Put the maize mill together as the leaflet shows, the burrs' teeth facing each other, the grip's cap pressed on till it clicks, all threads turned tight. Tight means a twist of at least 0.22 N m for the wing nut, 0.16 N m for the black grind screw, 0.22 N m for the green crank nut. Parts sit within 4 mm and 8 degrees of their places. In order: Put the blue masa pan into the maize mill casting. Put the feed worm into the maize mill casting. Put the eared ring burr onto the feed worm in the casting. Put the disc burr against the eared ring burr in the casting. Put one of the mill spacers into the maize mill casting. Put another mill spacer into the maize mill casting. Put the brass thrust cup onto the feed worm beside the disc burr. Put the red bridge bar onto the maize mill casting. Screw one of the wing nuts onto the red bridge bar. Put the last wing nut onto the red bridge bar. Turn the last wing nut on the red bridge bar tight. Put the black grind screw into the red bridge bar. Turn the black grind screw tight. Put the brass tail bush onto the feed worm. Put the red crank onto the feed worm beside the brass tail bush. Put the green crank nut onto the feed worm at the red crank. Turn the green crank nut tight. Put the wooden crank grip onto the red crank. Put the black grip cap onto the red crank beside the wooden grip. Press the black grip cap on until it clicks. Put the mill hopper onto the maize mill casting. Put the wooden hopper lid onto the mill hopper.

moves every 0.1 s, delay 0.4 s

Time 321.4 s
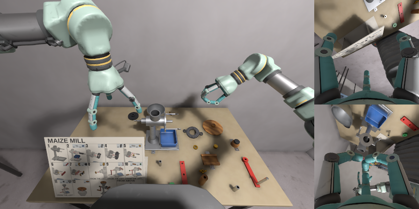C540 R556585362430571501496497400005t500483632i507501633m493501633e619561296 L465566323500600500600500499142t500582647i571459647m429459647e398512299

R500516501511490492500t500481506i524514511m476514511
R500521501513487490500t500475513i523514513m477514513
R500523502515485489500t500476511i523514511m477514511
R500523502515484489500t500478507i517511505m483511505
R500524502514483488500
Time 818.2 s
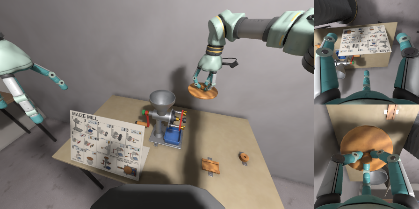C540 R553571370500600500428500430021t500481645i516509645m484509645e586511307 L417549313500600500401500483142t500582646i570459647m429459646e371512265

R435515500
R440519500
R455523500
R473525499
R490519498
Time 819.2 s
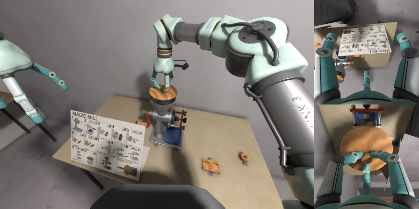C540 R508576372501600500428500430021t500481645i516509645m484509645e552517316 L418549313500600500401500483142t500582646i570459647m429459646e372512265

hold
hold
R504499498
hold
hold
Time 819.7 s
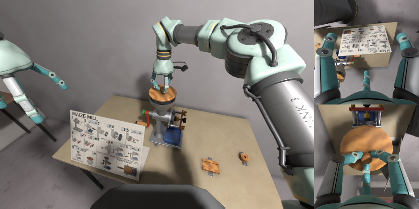C540 R507577372500600500428500430021t500481645i516509645m484509645e551517316 L418549313500600500401500484142t500582646i570459647m429459646e371512265

hold
hold
hold
hold
hold
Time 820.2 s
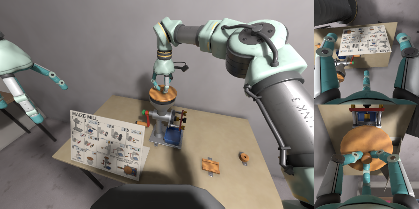C540 R508577372500600500428500430021t500481645i516509645m484509645e552517316 L418549313500600500401500484142t500582646i570459647m429459646e372512265

R502499498
R501501498
R501502497
R500502497m523487486
R500502497
R500504498
R501505498
R501505498
R502505498
R501505498
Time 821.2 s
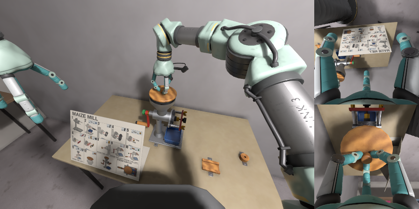C540 R508578372500600500428500430021t500481645i516509645m484509645e552518316 L418549313500600500401500483142t500582646i570459647m429459646e372512265

R502505498
R501505498
R502504498
hold
hold
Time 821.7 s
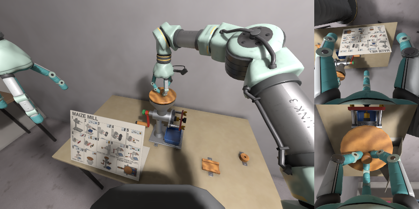C540 R508581372500600500428500430021t500481645i516509645m484509645e553519317 L418549313500600500401500483142t500582646i570459647m429459646e372512265

hold
R501500498t500510496i488493494m512493494
Rt500501500i499500500m501500500
Rt500498500i501501500m499501500
Rt500497500i502501500m498501500
Rt500497500i503501500m497502500
Rt500493500i506504500m493504500
Ri507504500m493504500
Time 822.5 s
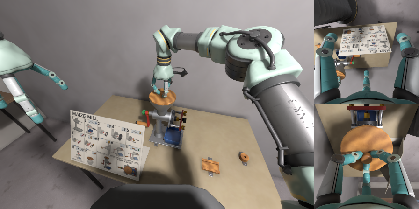C540 R508582372500600500428500430024t500480646i518510646m483509646e553520317 L418549313500600500401500483142t500582646i570459647m429459646e372512265

Rt500495501i505504501
Rt500497501m497502501
hold
hold
hold
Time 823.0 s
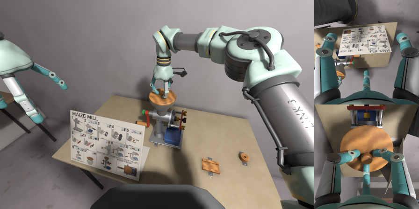C540 R508583372500600500428500430039t500473646i524513646m476513646e553520317 L418549313500600500401500483142t500582646i570459647m429459646e372512265

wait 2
R502494498
R502485498
R502472498
R501460497
R501457497
R501462497
R501474498
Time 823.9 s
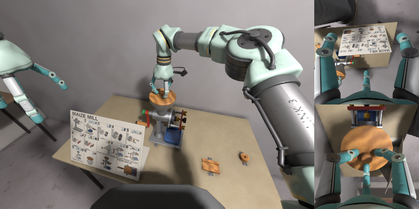C540 R508581372500600500428500430043t500471647i526515647m474515647e553520317 L418549313500600500401500483142t500582646i570459647m429459646e372512265

R501486498
hold
hold
hold
R502499498
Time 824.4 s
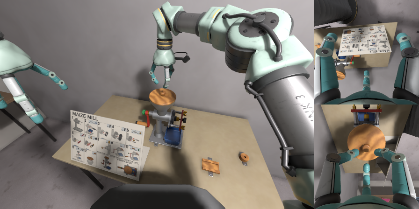C540 R508566372500600500428500430043t500471647i526515647m474515647e549513314 L418549313500600500401500483142t500582646i570459647m429459646e372512265

hold
hold
hold
hold
hold
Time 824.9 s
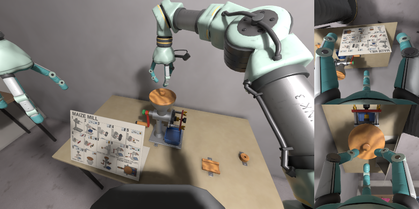C540 R508565372500600500428500430043t500471647i526515647m474515647e548513313 L418549313500600500401500483142t500582646i570459647m429459646e372512265

hold
hold
hold
hold
hold
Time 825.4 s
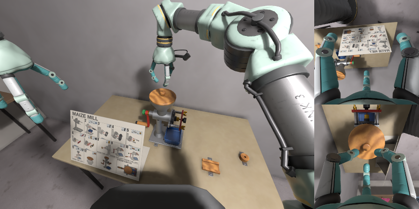C540 R508565372500600500428500430043t500471647i526515647m474515647e548513313 L418549313500600500401500483142t500582646i570459647m429459646e372512265

done
